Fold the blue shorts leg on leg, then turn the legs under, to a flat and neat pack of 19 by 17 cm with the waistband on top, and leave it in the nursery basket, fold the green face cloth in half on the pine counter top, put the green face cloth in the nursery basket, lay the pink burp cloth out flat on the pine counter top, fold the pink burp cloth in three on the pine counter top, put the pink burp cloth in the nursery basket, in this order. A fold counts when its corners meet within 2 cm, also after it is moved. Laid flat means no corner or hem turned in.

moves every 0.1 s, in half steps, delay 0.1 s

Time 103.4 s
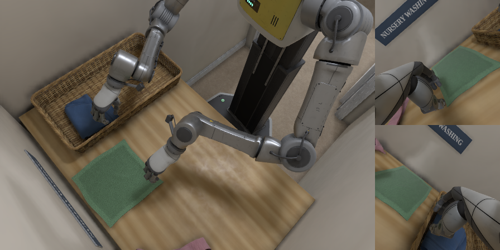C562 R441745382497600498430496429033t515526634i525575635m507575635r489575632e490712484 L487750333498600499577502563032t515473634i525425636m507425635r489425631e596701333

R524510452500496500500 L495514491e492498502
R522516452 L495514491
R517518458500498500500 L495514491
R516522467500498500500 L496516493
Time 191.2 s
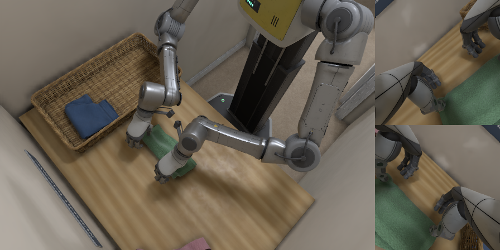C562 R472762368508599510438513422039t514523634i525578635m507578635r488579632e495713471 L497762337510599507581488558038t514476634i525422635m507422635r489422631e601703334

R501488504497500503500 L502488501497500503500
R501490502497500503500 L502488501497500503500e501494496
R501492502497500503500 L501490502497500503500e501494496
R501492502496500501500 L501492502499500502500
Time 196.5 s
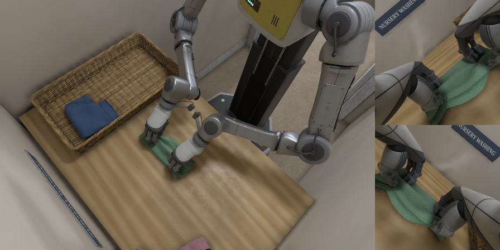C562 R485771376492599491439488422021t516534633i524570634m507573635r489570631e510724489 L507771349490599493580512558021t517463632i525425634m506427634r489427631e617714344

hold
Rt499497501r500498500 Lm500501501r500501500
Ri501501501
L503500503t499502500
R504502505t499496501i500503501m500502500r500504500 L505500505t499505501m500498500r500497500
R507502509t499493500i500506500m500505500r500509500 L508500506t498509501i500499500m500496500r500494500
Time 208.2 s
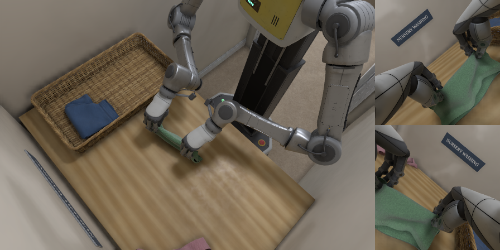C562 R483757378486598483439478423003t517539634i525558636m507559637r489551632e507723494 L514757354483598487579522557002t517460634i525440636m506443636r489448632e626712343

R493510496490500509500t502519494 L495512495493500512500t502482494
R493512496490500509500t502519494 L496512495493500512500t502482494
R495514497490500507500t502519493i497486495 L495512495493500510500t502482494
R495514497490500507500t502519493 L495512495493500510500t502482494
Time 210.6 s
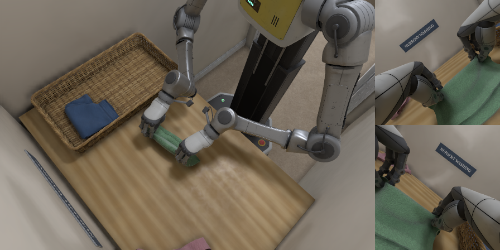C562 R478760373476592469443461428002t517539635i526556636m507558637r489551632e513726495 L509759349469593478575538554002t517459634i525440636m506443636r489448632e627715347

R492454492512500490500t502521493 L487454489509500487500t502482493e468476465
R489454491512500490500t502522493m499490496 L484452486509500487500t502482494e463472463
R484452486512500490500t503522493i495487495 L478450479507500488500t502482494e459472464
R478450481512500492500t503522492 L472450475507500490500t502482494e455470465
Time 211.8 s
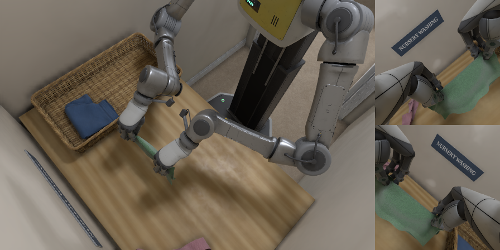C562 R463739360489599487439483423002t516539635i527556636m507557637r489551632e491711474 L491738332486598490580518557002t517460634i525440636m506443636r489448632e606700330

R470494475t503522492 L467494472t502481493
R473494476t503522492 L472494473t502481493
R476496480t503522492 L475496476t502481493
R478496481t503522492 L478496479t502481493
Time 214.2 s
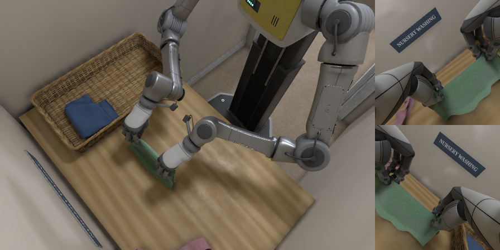C562 R466750363485597481440476424002t517539635i527556636m507557637r489551632e498717479 L494750334480597486579525557002t517459635i525440636m506443636r489448632e610707336

R520520521t503522492 L520518521t502482493e512506507
R520518521t503522492 L522520519t502482493
R520520521t503522492 L522520519t502482494
R520520519t503522492 L520520519t502482494
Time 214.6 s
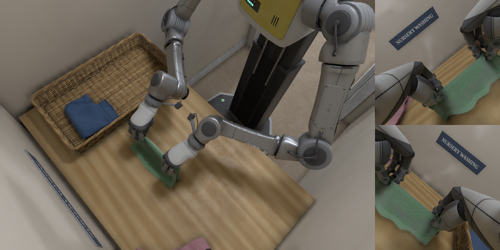C562 R471754367485597481440476424002t517539635i527556636m507557637r489551632e501719483 L498754338480597486579525556002t517459635i525440636m506443636r489448632e614709338

R517522518t503522492 L518522520t502482494
R517522518t503522492 L517522518t502482493
R517522518t503522492 L517520516t502482493
R517520518t503522492 L517520516t502482493
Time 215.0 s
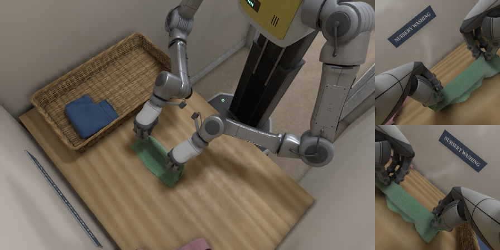C562 R474759371485597481440476424001t517539635i527556636m507557637r489551632e505722487 L502759342480597486579524556002t517459635i525440636m506443636r489448632e618711341

R515518517t503522492 L517518516t502482494
R517518516t503522492e506504515 L517518516t502482494
R517516516t503522492 L515514517t502482494
R515514517t503522492 L515514517t502482494e508504506
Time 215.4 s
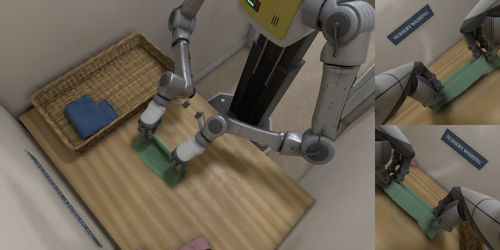C562 R478763374485597481440476424002t517539635i527556636m507557637r489551632e508724490 L505763345480597486579525556002t517459635i525440636m506443636r489448632e621713344

R515514517t503522492 L515514517t502482493e507504504
R514514515t503522492 L516514514t502482493
R514512513t503522492 L514512513t502482493
R514510513t503522492 L512508513t502482494
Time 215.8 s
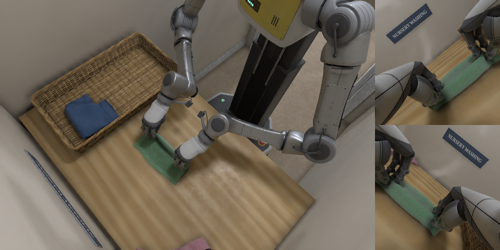C562 R481767377485597481440476424002t517539635i527556636m507557637r489551632e510725493 L508767348480597486579525556002t517459635i525440636m506443636r489448632e623715346

R511508511t503522492 L511508511t502482494
R509506510t503522492 L511508509t502482494
Rt503522492 L506504507t502482494
Rt503522492 Lt502482493
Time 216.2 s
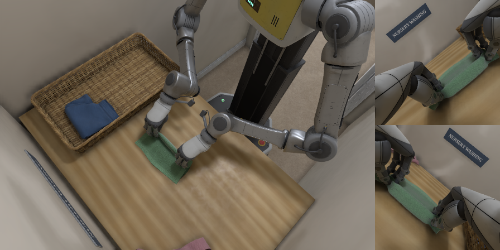C562 R483768379485597481440476424002t517539635i527556636m507557637r489551632e513726495 L510769350480597486579525556002t517459635i525440636m506443636r489448632e625716347

R501500502t503522492 Lt502482493
Rt503522492 Lt502482493
Rt503522492 Lt502482494
Rt503522492 Lt502482494
Rt502518494i496490496m499493496r500503500 Lt501486495i498509497m500504498r500497500
Rt500505497i498503500m500504498r500508500 Lt500498498i499498499m500494499r500492500
Rt498491499i499515500m500515499r500519500 Lt498511500i500487500m500484500r500480501
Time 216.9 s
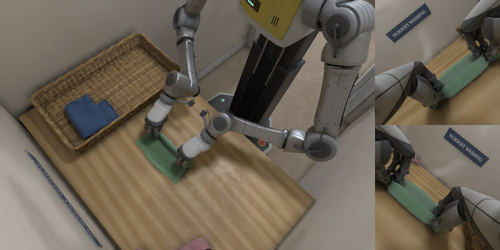C562 R483769379485597481440476424002t517539635i526557636m507558637r489553631e513726496 L510769350480597486579525556002t517460635i525440636m506442636r489447631e625716348

Rt498486499i500518500r500524501 Lt498515500i500484500m500484500r500477501
Rt498485500i499519499m499514499r500516500 Lt497516500i500486499m500487500r500485500
Rt499493500i499508499m499507499 Lt499507500i500494500m500495500r500494499
Ri499501499m500503499 Li500499500
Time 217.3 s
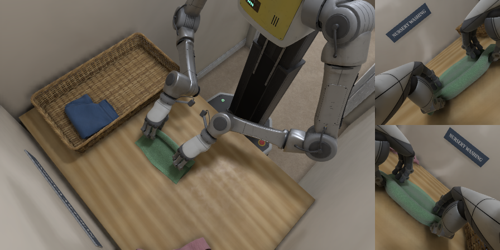C562 R483769379485597481440476424034t514525634i525577636m506575636r489576632e513726496 L510769350480597486579524556034t514475634i525424635m506425635r489424632e625716348

hold
Ri500499500
hold
R503496503 L503496503
R506492507 L506492507
R509488510 L509488510501500498500
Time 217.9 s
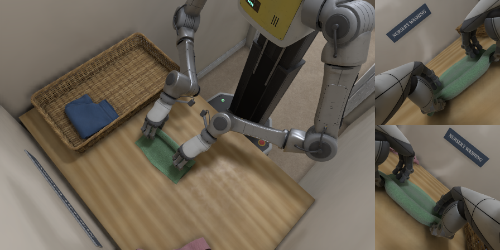C562 R483768379485597481440476424035t514525634i525576635m507576635r489576632e513726496 L511768350480597486579524556035t514475634i525424636m506424636r489424631e625716348

R511484511503500497500 L511484511503500495500
R508482508507500496500 L508480508503500495500
R505478505507500496500 L505480505504500493500
R503478503507500494500 L501480502506500492500
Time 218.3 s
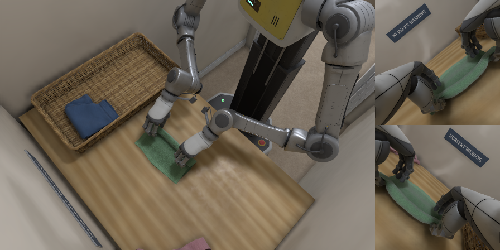C562 R485765381487598484439479423035t514525634i525576635m507576635r489576632e512726496 L513765352483598488580521557035t514475634i525424636m506424636r489424631e626715347

R501478502507500494500 L499478502504500493500
R498480501507500494500 L498478501504500493500
R498482499507500496500 L500482500504500493500
R498484499505500496500 L498484501505500495500e486488485
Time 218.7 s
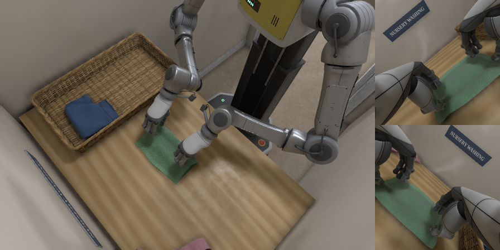C562 R485761381491599489439486422035t514525634i525576635m507576635r489576632e510725494 L512761352488599492580514558035t514475634i525424636m506424636r489424631e624714344

R499486498503500497500 L498486499503500495500e486490485
R500490500503500497500 L498490501e489494491
hold
hold
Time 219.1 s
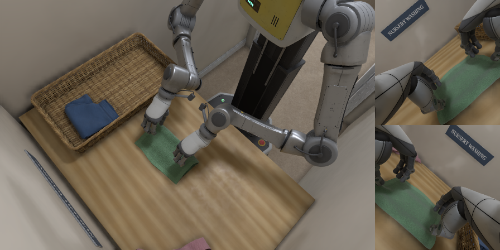C562 R485759380493599492438490422035t514525634i525576635m507576635r489576632e508724492 L512759352491599494581511558035t514475634i525424636m506424636r489424631e622712342

R500498500 L500498500
R493498496501502498500 L497498490501498498500
R484496488503504497500 L495496481503496495500
R481496483505506496500e480486466 L491496474505494495500
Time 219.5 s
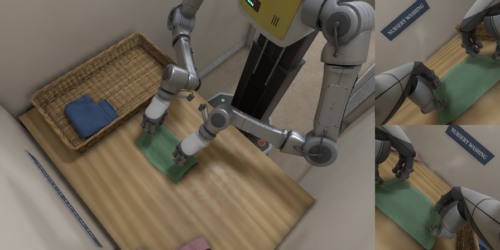C562 R484759380495600493437491423035t514525634i525576635m507576635r489576632e507723491 L512759350492600494580510559035t514475634i525424636m506424636r489424631e621712341

R478496479507506494500e477484463 L488496470507494494500
R476496482507504494500 L486496471504494493500
R476498482507502494500 L485498475504496493500
R478502481505502496500 L482502480505498495500
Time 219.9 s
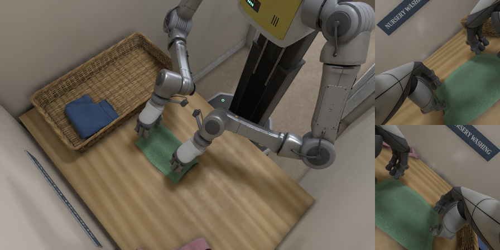C562 R479759375498600498435497424035t514525634i525576635m507576635r489576632e503721484 L509759344498600498578503562035t514475634i525424636m506424636r489424631e617709339

R481510483503502497500 L480508481503500495500
R484518486503500497500 L483516484503500495500
R485522490503500497500 L486522487
R487522491 L487524491501500498500
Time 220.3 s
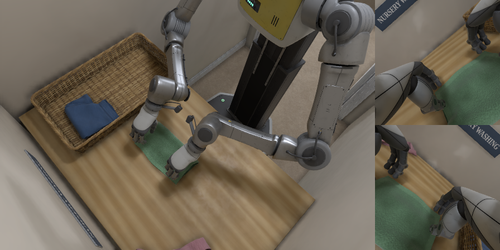C562 R475762371501600502434502425035t514525634i525576635m507576635r489576632e501719478 L505762340502600501578498563035t514475634i525424636m506424636r489424631e612708337

R492518494 L492522494
R497510497500500500500 L495510497
L500502500
R501498502
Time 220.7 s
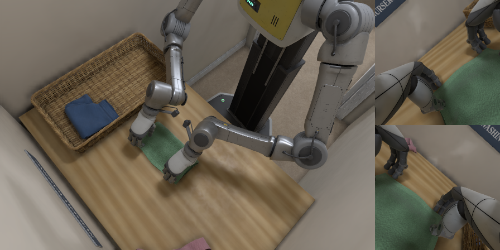C562 R473766370502600502434503425035t514525634i525576635m507576635r489576632e501718476 L504766338503600502578497562035t514475634i525424636m506424636r489424631e610709338

hold
R501500504
R501506502 L501506502
R500512500 L501512502
R500518500 L501518502e494502502
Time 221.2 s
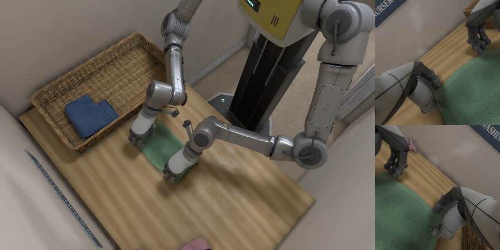C562 R473766370502600502434503425035t514525634i525576635m507576635r489576632e501718476 L504766338502600502578497563035t514475634i525424636m506424636r489424631e610709338

R499522502 L501520502e494502502
R499520502 L501520502
R501516502 L501516504
R501508502 L501508504
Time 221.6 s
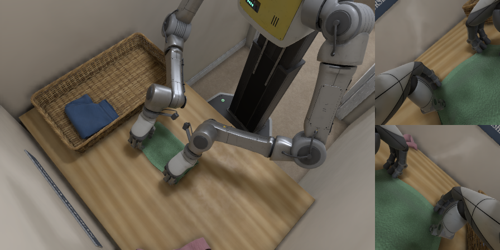C562 R473771370502600502434503425035t514525634i525576635m507576635r489576632e502719475 L504771338502600502578497563035t514475634i525424636m506424636r489424631e610710339

R501504502t500501500
hold
Rm500500501
Rt500502500i500498500m500499501r500498500 Lt500498500i500502500m500502500r500502500
R503502503t501505500i500495500m500496500r500495500 L503502503t501494500i500506500m500505500r500505500
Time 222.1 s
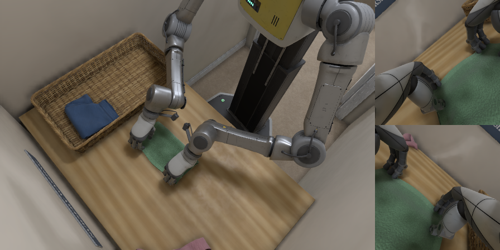C562 R473772369502600502434503425035t514524634i525576635m507576635r489576632e503719475 L504772338502600502578497562035t514475634i525424636m506424636r489424631e610710340

R504502505m500495500r500495500 L505502505m500505500r500505500
R506502507t501506500i500495500m500495500r500495500 L505502505t501494500i500506500m500505500r500505500
R507502509t501505500i500495500m500495500r500495500 L505502505t501495500i500506500m500505500r500505500
Rt501505500i500495500m500495500r500495500 L507502504t501495500i500506500m500505500r500505500
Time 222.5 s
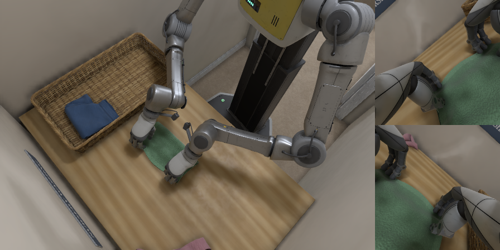C562 R473771370502600502434503425026t515528634i525571635m507571635r489571632e503719476 L504771339502600502578497562025t515471634i525430636m506430636r489429631e610710340

R504502507t501505500i500495500m500495500r500494500 L507502504t501495500i500506500m500505500r500505500
R506502507t501505500i500495500m500495500r500494500 L505502505t501495500i500506500m500505500r500505500
R506502507t501505500i500494500m500495500r500494500 L505502505t501495500i500507500m500505500r500505500
R504502507t501505500i500494500m500495500r500494500 L506502507t501494500i500507500m500506500r500505500
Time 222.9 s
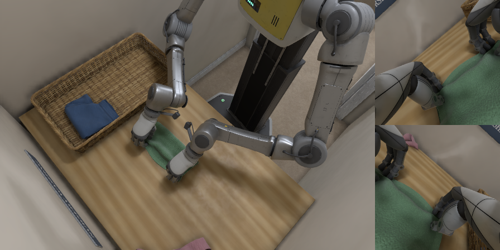C562 R474771371502600502434503425015t516534634i525565636m507564635r489564632e503719477 L505771339502600502578497562013t516466635i525437636m506436636r489436631e611710340

R504502507t501505500i500494500m500495500r500494500 L506502507t501494499i500508499m500506499r500505500
R506502507t501505500i500493500m500495500r500494500 L506504507t501493499i500508498m500507499r500505500
R506504507t501506500i500493499m500494500r500494500 L505504505t501493499m500506499r500506500
R504504505t501506500i500492498m500493499r500495499 L505502505t500499499i499503499m500506499r500506500
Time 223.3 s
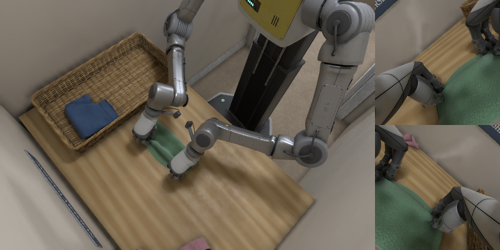C562 R475771372502600502434503425005t516538635i525559637m507559636r489556632e504720478 L506771340502600501578497562003t516462635i526444636m506441636r489442632e612711340

Rt501503500i499495499m500492499 Lm500507498
Rt501510497i498492497m499495497 Lt501491498i498506498m500504498
Rt502518494i497488495m499493496 Lt502483496i498509497m500504497
Rt503525491i496486494m499492495 Lt502478493i497511495m499505496r500501500
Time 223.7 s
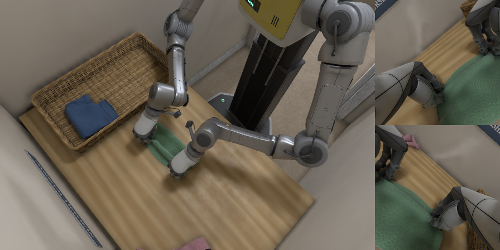C562 R475771372502600502434503425002t516537636i526556636m507556637r489552631e504720478 L506771340502600501578497562002t516463635i526444636m507444636r489448632e612711340

Rt503524492 Lt502479493
Rt503524492m499492496 Lt502479493i497512496m499507497
Rt503524492 Lt502480493m500507497
R501502504t503524492 Lt502480493
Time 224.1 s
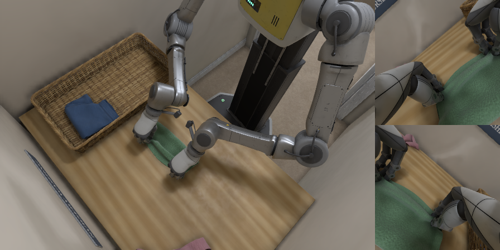C562 R475771372502600502434503425001t516538636i524556636m507556636r489552631e504720478 L506771341502600502578497562001t517460635i526444636m506443636r489449632e612711340

R504492507498500501500t503523492 L503492503499500502500t502480493
R507480509497500503500t503523492 L508478506t502479493
R510468512t503523492 L511466509497500503500t502479493
R512460513497500503500t503523492e494498514 L511458511495500505500t502479493
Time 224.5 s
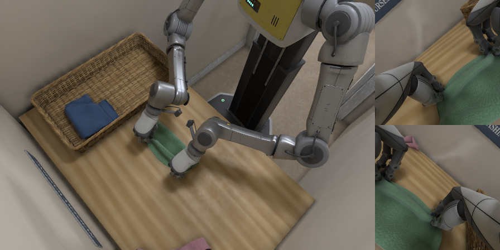C562 R476770373501600501434502425001t516539636i524556636m506556636r489551631e504720479 L507770341501600501578498562000t517460635i526445636m507443636r489449632e614711340

R514454513495500504500t503523492e494498514 L511454511495500505500t502479493i496512495m500508497
R514452513495500505500t503523492e495500514 L511452511497500503500t502479493
R512450513495500505500t503523492 L512450513497500503500t502479492
R514448515497500503500t503523492 L514448515497500505500t502479492i496513495e507490490
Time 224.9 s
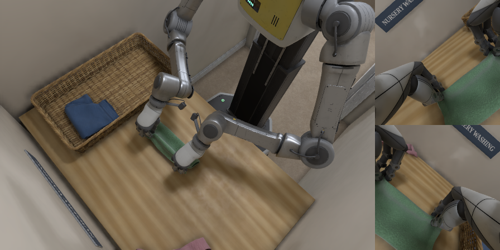C562 R478760375498600498434497425001t517539636i524557636m506556636r489551631e503721483 L509760343498600498578503563000t517460635i526444636m507443637r489449632e617710339

R517446516497500503500t503523492 L517446516497500505500t502479492e509488487
R517444518497500503500t503523492i498485494 L517444516497500503500t502479493
R517442518497500503500t503523492 L516442519497500503500t502479492
R515440517497500503500t503523492 L515440517497500503500t502479492
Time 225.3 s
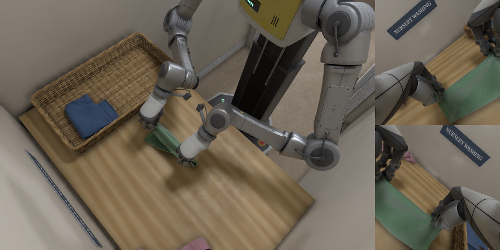C562 R481749378496600495434493425001t517539636i525556636m506556636r489551631e503721486 L512749346494600496578507562000t517460635i526444636m508443637r489449632e619708337

R512440513497500503500t503523492 L514440515497500503500t502479492
R511440511497500503500t503523492i495487495 L512440513497500503500t502479492e494488487
R511440509t503523492 L509440510497500503500t502479492
R508440508499500502500t503523492e484490486 L507440509t502479492
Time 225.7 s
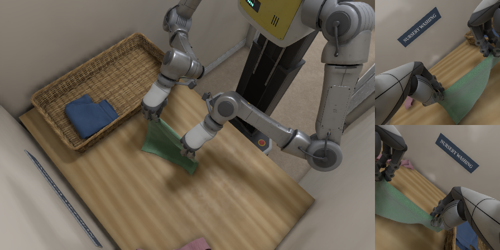C562 R484737380493599492434489425000t517539636i527555636m506556636r489551631e503721486 L515737348492599494577511562000t517460635i526444636m508443637r489449632e620706335

R507442509499500502500t503523492e481488484 L507442509498500501500t502479492
R507444509t503523492 L507444509498500501500t502479492
R506446507498500501500t503523492 L506446507t502479493
R505448505t503523492 L505448505499500502500t502479493
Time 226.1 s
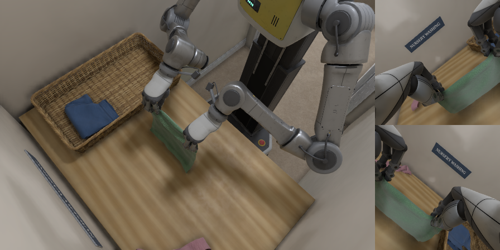C562 R485724382492599491435488425000t516539636i525555636m506556636r489551631e500719483 L516724350490599492577512562000t517460635i526444636m508443637r489449632e617704333

R504452505t503523492 L504452505t502479492
R503456503501500502500t503523492 L501456504t502479492e480484487
R501462504t503523492 L501460504t502479492e479484485
R501468502t503523492 L501468504t502479493
